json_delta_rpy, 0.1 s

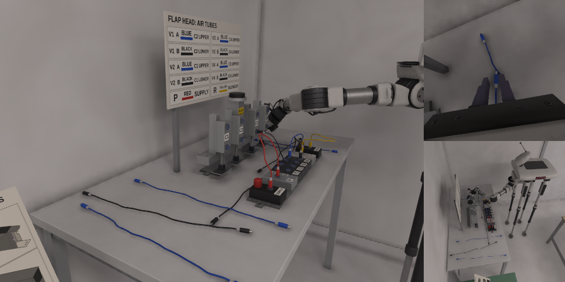R 877 -119 892, 65 -14 -75, -20 -98 0, 23. Base. Camera 296 1303 1300, 50 -82 -28, -85 -52 1

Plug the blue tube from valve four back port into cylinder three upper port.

{"arm": {"position": {"x": 1.4, "y": -0.2, "z": -4.8}, "rotation": {"roll": 0.0, "pitch": 0.2, "yaw": 0.2}}}
